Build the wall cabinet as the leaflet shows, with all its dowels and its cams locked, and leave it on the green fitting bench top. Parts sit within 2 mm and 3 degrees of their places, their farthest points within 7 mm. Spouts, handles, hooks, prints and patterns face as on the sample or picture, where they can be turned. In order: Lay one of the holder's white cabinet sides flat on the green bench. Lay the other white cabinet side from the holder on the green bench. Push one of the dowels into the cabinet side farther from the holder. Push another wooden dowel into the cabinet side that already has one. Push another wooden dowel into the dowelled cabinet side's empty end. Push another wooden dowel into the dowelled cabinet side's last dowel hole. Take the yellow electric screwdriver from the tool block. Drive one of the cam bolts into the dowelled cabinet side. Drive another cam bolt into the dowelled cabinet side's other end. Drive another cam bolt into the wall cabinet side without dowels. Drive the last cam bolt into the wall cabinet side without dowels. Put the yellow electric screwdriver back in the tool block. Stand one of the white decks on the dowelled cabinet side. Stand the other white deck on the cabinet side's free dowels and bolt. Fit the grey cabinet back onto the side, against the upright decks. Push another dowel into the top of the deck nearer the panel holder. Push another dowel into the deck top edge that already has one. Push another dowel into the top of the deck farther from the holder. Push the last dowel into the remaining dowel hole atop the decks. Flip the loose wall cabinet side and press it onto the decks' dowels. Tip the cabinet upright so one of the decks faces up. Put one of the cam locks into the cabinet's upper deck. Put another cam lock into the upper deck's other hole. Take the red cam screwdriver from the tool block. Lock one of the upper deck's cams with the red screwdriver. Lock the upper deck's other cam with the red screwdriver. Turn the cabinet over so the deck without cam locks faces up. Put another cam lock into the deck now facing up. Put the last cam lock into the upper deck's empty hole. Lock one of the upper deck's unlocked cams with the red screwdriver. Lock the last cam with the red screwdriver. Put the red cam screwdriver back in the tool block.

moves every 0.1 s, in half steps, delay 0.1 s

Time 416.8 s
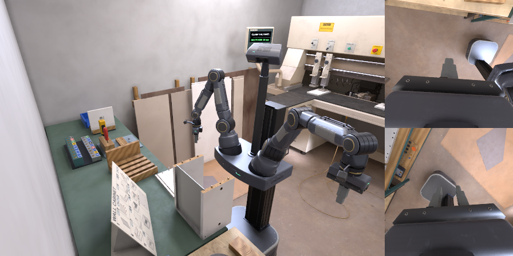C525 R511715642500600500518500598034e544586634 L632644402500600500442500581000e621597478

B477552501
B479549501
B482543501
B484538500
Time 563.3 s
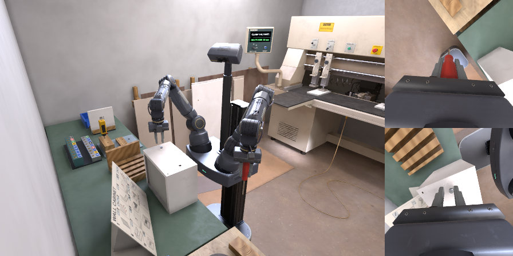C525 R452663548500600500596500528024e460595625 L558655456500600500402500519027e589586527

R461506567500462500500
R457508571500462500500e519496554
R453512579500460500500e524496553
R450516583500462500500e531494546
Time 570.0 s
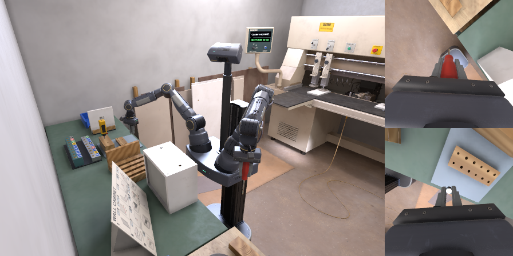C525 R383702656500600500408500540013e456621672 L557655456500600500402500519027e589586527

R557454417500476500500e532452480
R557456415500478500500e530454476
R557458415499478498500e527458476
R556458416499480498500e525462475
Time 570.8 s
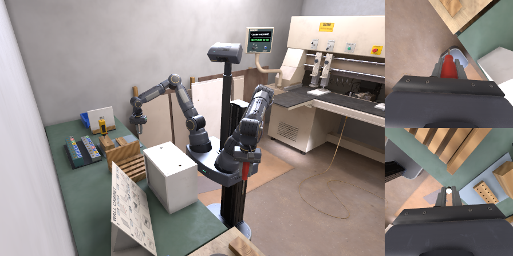C525 R407684619500600500400500508013e468602661 L558655456500600500402500519027e589586527

R557462415498480501500e512482478
R557464415499480498500
R559466414499480498500
R559466414500478500500
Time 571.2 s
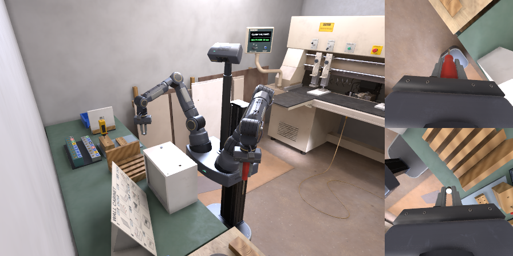C525 R420676600500600500400500493013e471597656 L558655456500600500402500519027e589586527

R559468414500480500500
R558470412499480498500e466510479
R558470412499480498500e455514474
R557472415500480500500e453514463
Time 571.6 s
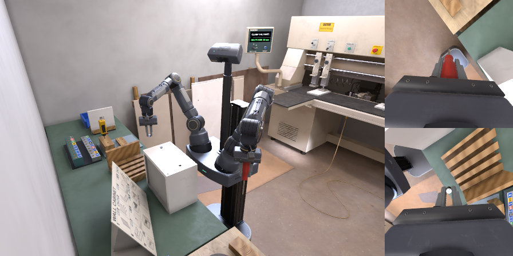C525 R432670581500600500402500478013e467597651 L558655456500600500402500519027e589586527

R557474415500480500500e453514454
R559476414499480498500e451516444
R558476412497480499500e453516433
R559478414498478501500e460516424
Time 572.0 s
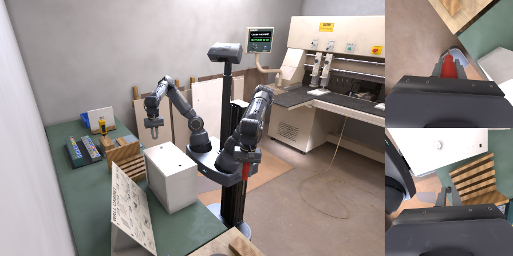C525 R443665564500600500406500465013e457600641 L558655456500600500402500519027e589586527

R561478412500478500500
R561480412500480500500
R561484410497478499500
R561486412497478499500
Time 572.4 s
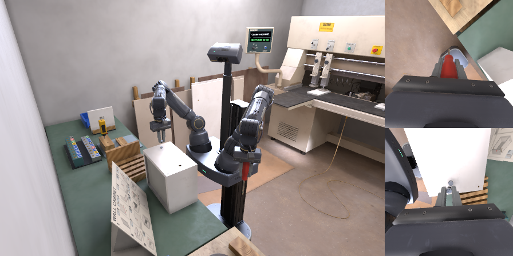C525 R457660542500600501414500449013e449603622 L558655456500600500402500519027e589586527

R561486412500478500500e496522396
R559490414500478500500
R561494410498476501500
R561498412498476501500
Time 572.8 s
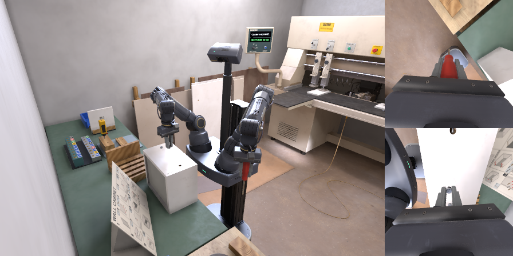C525 R470658522500600501424501435013e449608600 L558655456500600500402500519027e589586527

R561500412497476499500
R556502416499476498500e539530405
R549506424498478501500e541532415
R536514449498484501500
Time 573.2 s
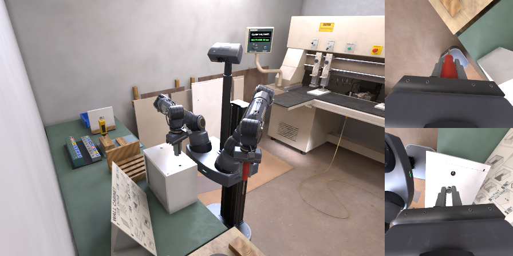C525 R482658503500600501437501423013e457613578 L558655456500600500402500519027e589586527

R522518472498490501500
R508512490
hold
hold
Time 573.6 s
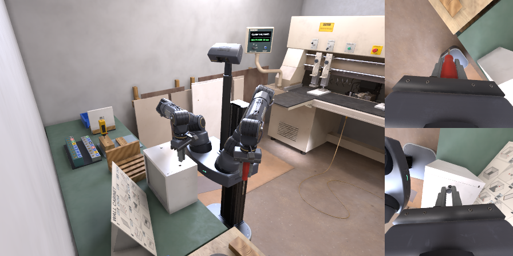C525 R487661497500600500442500419013e461616570 L558655456500600500402500519027e589586527

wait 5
R500500504
R499500506
R497500507
R499498506
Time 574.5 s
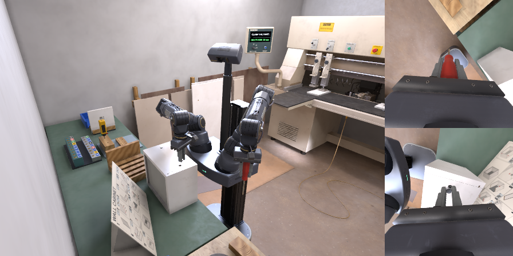C525 R486661497500600500442500419013e461616570 L558655456500600500402500519027e589586527

hold
hold
hold
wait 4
R494508506
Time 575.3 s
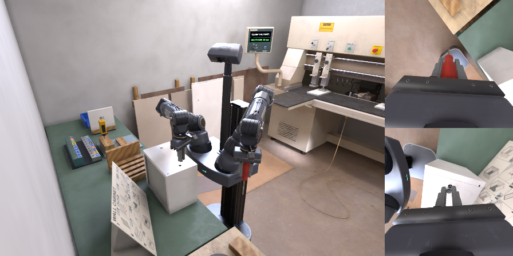C525 R486661497500600500442500419013e461616570 L558655456500600500402500519027e589586527

R486518508499500498500
R485524510
R486522508
R493518507500502500500
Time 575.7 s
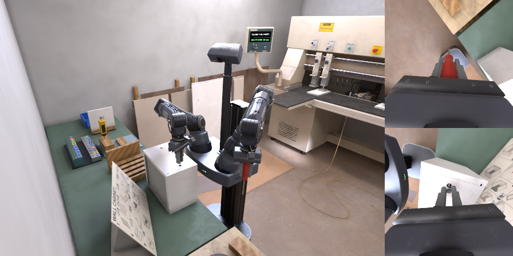C525 R484665498500600500442500419013e458617572 L558655456500600500402500519027e589586527

R498514504
R501512502
R501510502
R499508503
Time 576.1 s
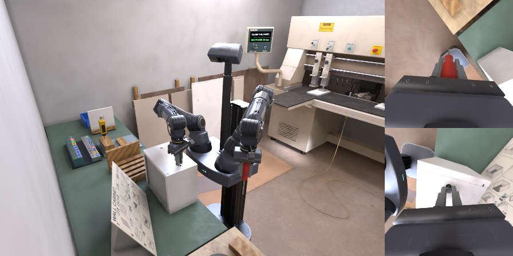C525 R483668498500600500441500419013e457618572 L558655456500600500402500519027e589586527

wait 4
R499506503
R499502503
R497502502
hold
R498502501
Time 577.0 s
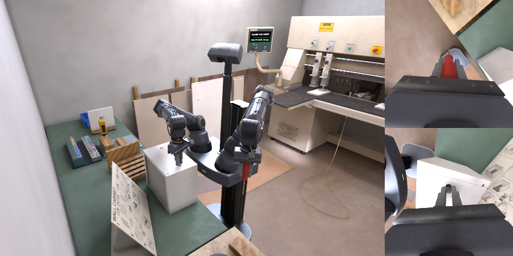C525 R483668498501600500441500419013e457618572 L558655456500600500402500519027e589586527

R500502500
R503502501
R506502501
R507502503
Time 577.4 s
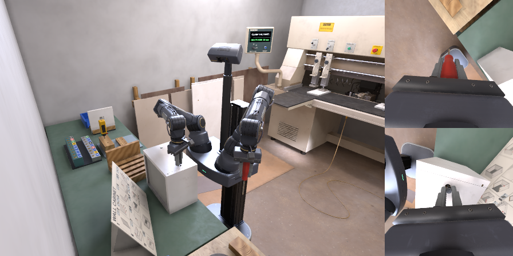C525 R483668498501600500441500419013e457618572 L558655456500600500402500519027e589586527

R506502506
R505502508
R501502509
R498502508
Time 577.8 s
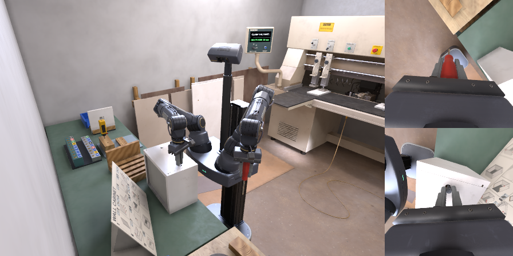C525 R483668498500600500441500419013e457618572 L558655456500600500402500519027e589586527

R497502507
R496502505
R495502503
R496502500
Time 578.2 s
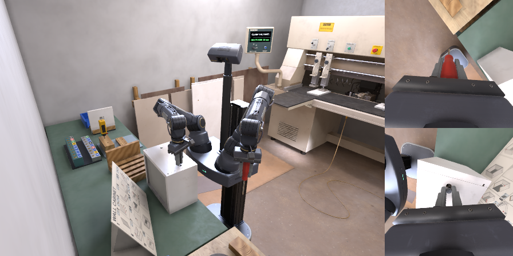C525 R483668499500600500441500419013e457617573 L558655456500600500402500519027e589586527

R497502499
R500504500
R504504502
R504506502
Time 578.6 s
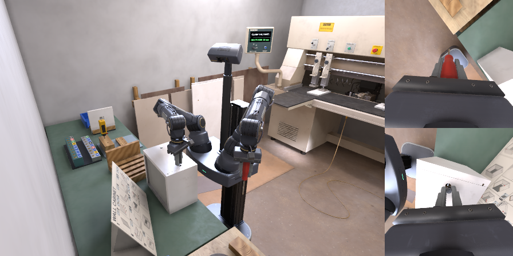C525 R482668499500600500441500419013e457618572 L558655456500600500402500519027e589586527

R504508502
hold
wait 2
R503504501
R501502502
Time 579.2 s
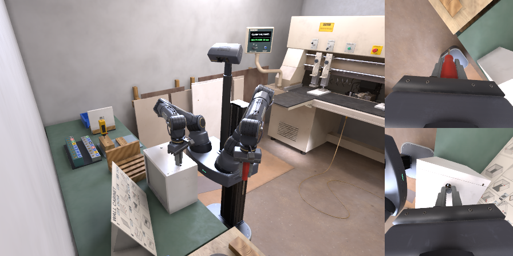C525 R483668499500600500441500419013e457618572 L558655456500600500402500519027e589586527

R498502501
R496502500
R497502499
R499502498
